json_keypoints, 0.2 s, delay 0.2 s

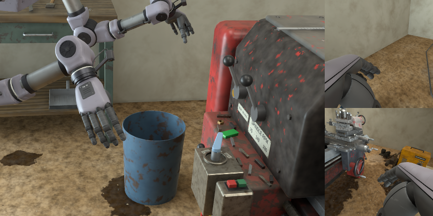R 430 -400 191, 45 9 -89, 30 -95 6, 96, tips 15 -12 123, 26 105 124, 5 106 125, -16 106 122, -40 102 103. L 536 429 191, 46 -4 -89, -9 -100 0, 96, tips 15 12 123, 26 -105 124, 5 -106 125, -16 -106 122, -40 -102 103. Base. Camera 652 -1373 744, -10 89 -44, 99 14 6
{"right": {"points": [376.2, -410.3, 298.2, 412.7, -344.8, 187.9, 447.6, -455.2, 194.9], "thumb": [15.0, -12.0, 123.1], "index": [25.9, 105.4, 124.4], "middle": [5.0, 106.3, 125.3], "ring": [-16.1, 106.2, 121.7], "little": [-39.7, 102.0, 103.2]}, "left": {"points": [481.3, 433.3, 298.0, 530.9, 371.2, 191.0, 541.2, 486.8, 191.6], "thumb": [15.0, 12.0, 123.1], "index": [25.9, -105.4, 124.4], "middle": [5.0, -106.2, 125.3], "ring": [-16.1, -106.3, 121.7], "little": [-39.7, -102.0, 103.2]}, "base": [0.0, 0.0, 0.000]}

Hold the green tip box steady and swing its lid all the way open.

{"right": {"points": [376.1, -410.2, 298.1, 414.2, -349.7, 188.2, 445.8, -450.1, 194.5], "middle": [5.0, 64.2, 109.3], "ring": [-12.6, 65.9, 113.8], "little": [-34.7, 77.5, 107.2]}, "left": {"points": [481.2, 433.4, 298.0, 530.8, 371.3, 191.0, 541.1, 486.9, 191.6]}, "base": [-0.1, 0.1, 0.000]}
